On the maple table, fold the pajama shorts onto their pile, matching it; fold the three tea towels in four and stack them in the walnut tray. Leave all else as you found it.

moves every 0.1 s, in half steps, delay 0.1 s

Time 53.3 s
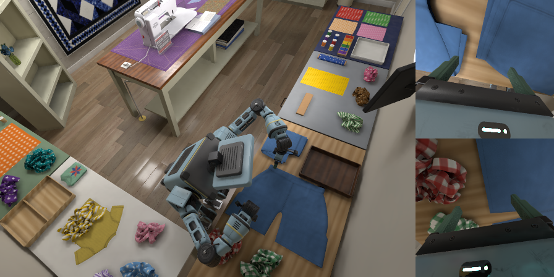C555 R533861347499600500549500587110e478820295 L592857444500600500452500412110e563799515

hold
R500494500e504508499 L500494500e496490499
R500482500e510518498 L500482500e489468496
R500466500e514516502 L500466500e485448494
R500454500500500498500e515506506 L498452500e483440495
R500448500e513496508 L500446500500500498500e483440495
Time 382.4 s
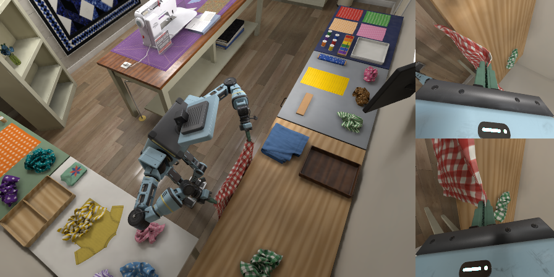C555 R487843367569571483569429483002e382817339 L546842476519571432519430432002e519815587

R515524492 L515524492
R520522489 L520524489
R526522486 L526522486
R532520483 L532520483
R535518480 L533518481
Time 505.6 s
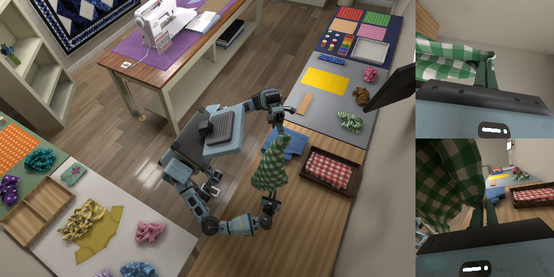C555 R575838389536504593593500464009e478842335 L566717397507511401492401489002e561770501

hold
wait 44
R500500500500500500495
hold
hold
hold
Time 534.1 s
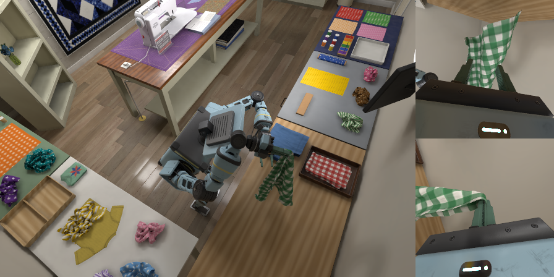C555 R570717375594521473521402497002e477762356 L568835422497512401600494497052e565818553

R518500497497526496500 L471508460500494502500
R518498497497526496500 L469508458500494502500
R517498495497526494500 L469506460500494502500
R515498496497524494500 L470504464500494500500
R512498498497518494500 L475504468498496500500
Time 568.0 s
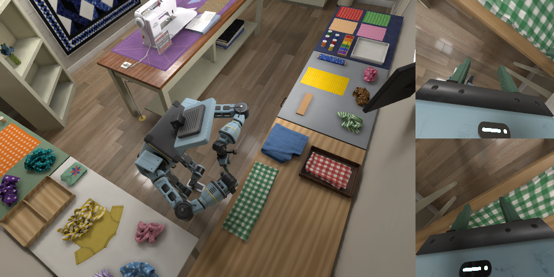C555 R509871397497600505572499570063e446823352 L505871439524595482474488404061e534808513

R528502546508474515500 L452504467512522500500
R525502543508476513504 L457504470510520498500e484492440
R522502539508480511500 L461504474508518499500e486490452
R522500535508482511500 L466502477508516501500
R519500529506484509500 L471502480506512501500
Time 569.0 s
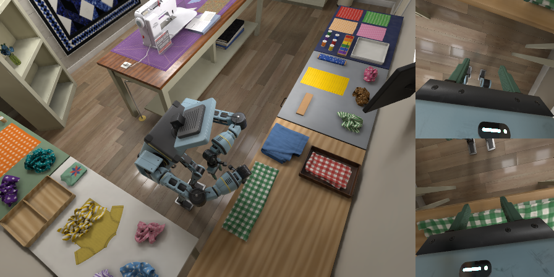C555 R518872412479597512548500588067e461823370 L490872429522597488451500413065e528807493

hold
hold
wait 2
B504500500
B513499500
B527499500
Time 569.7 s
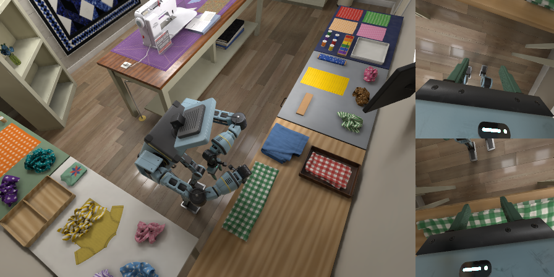C555 R520871412479597511548500588067e463823369 L491871428522597488451500413068e530807492

B541498500
B552498500
B558497500
B561497500
B559497500
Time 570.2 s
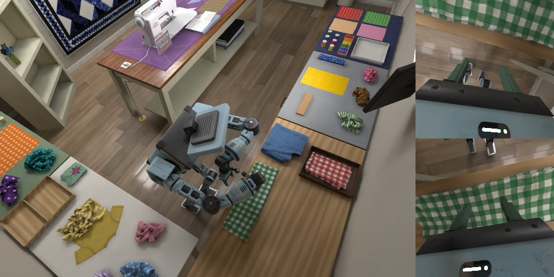C555 R544872397479597512548500588067e486823355 L515872413522597488452500413068e553807477

B554498500
B546498500
B534498500
L496498503500500500500 B520499500
hold
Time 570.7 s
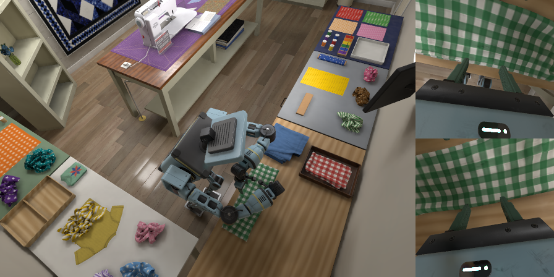C555 R563872385479597512548500588067e505823343 L535872401521597488452500413068e572807466

hold
hold
hold
hold
hold
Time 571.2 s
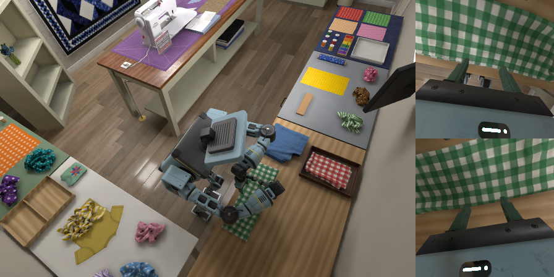C555 R562872385479597512548500588067e505823344 L534872402521597488452500413068e572807466

hold
R498506500 L500506500
R500516500 L500516500
R500530502 L500528502
R501540504 L500536502
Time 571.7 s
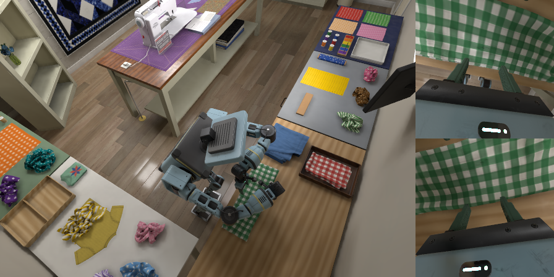C555 R563875385479597512548500588067e505825344 L534875402521597488452500413068e572809466

R499546504 L501544504
R498548502 L500546502
R498548502 L500544502
R500542502 L500538502
R498532502 L500530502e500512498
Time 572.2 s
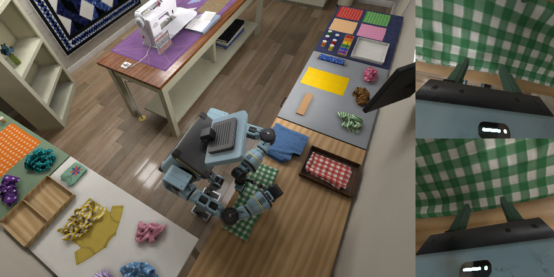C555 R562887386479597512548500588067e505831345 L534886402521597488452500413068e572816465

R500522502 L500520502
R500510500 L502510500
hold
L500500500
hold
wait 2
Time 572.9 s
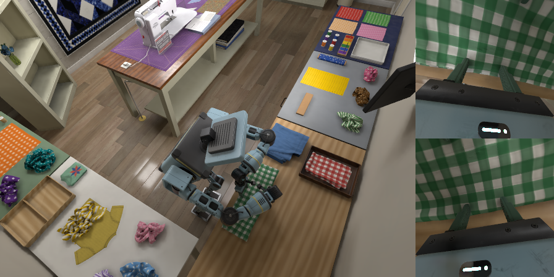C555 R562890386479597512548500588067e505833345 L534889402521597488452500413068e572817465

hold
L498500500
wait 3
R500506500 L500506500
R500514500 L500512500
R500518500 L500516500
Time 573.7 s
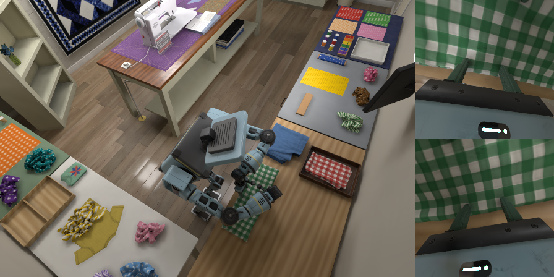C555 R562891386479597512548500588067e505833345 L534890402521597488452500413068e572817465

R500514500 L500514500
R500510500 L500508500500500500497
L502508500500500500509
hold
hold
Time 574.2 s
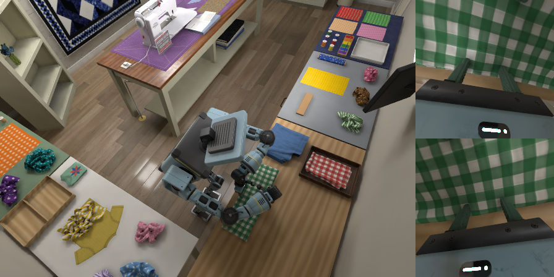C555 R562892386479597511548500588067e505834345 L534891402522597488452500412067e572819464

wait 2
R500510500500500500490 L502506500500500502490
R500510500500500500490 L502506500500500502490
L502506500500500500490
hold
R500508500502500502490 L502506500500500500490
R500508500502500502490 L502506500500500500490
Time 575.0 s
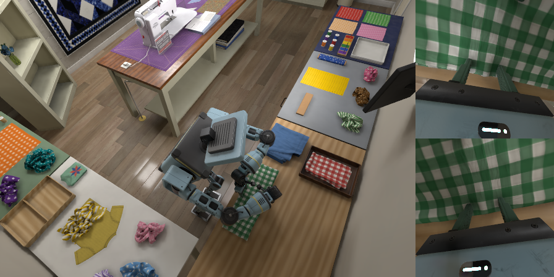C555 R562892386479597511548500588051e505834345 L534891402522597488452500412050e572819464

hold
L502506500500500500503
R500508502500500500490 L502506502500500500490
R500508502500500500490 L502506502500500500490
R498508502500500500503
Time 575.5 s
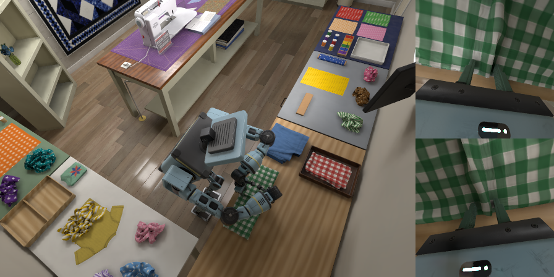C555 R562892386479597511548500588038e505834346 L534891402522597488452500412037e572819464

R498508500 L500506500500500500504
R498508500500500500490 L500506500500500500492
L502506500500500500490
hold
hold
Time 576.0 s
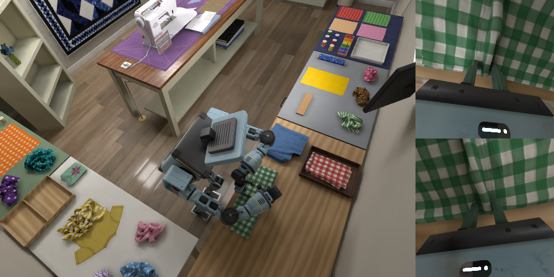C555 R562892386479597511548500588031e505834345 L534891402522597488452500412031e572819464

R500508500502500502490 L502506500500500502490
R500508500502500502490 L502506500500500502490
L502506500500500500490
hold
hold
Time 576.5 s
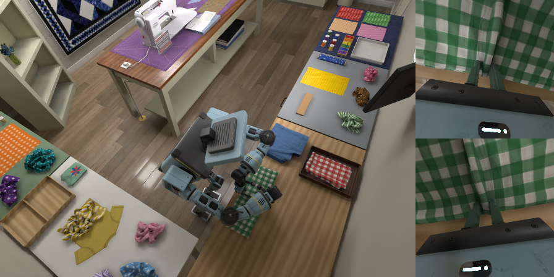C555 R562892386479597512548500588022e505834345 L534891402521597488452500412022e572819464

R500508500500500500490 L502504502500500500490
R500508500500500500490 L502504502500500500490
hold
hold
R500506500500500500493 L502504500500500500493
R498506500500500500493 L502504500500500500493
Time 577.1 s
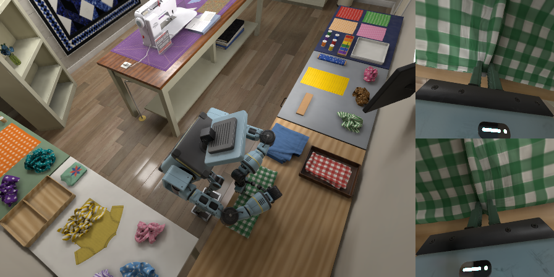C555 R562892386479597512548500588014e505834345 L534891402521597488452500412013e572819465

R498506500500500500494 L502504500500500500494
R500506500500500500494 L500504502502500500494
R500506500500500502494 L500504502502500500494
R500506500500500502495
R500506500500500500495
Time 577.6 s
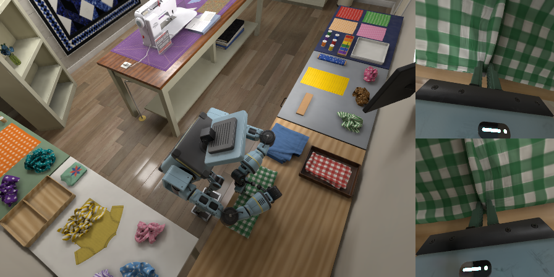C555 R562892386479597512548500588010e505834345 L534891402522597488452500412011e572819464

R500506500500500500495
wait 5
R500504500 L502502502
R500502500 L502500502
R500500500
R500500500 L500498500
R500500500
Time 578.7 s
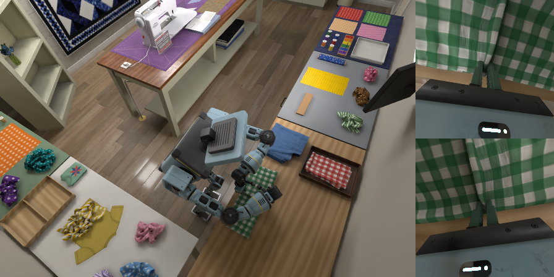C555 R562892386478597512548500588009e505834345 L534891402521597488452500412011e572819464

hold
hold
R500496500 L500496500
R500492500500502500500 L500492500
R500486502 L502486500
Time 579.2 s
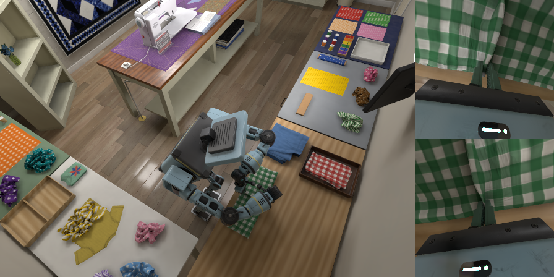C555 R562891386479597512549500587004e505833345 L534890402522597489452500412011e572818464

R498480502 L502482500500502500500
R498474500500502500500 L500480500
R500472500 L500478500500502500500
R500470500 L502474498e500478502
R500468500 L502470498
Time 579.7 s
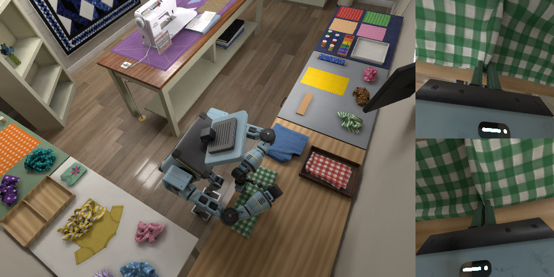C555 R562885387479597512550500587004e505831344 L534885402521597488450500413011e573816465

R500464500 L502464500
R502458500500502498500 L502460500
R502452500 L502454500500502498500
R502450498 L502452500
R504448499 L504448499
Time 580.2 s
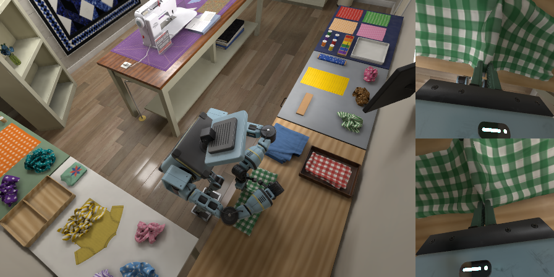C555 R562872386480597512550500586004e505824343 L535873402522597488450500414011e573808467

R504446501 L506446499e499464508
R504444499498500498500e502458502 L506444499498500498500e498460511
R504444497e500448500 L504442499
R504444497e498454502 L504444499500500498500
R504446499500502498500e501466504 L506444499
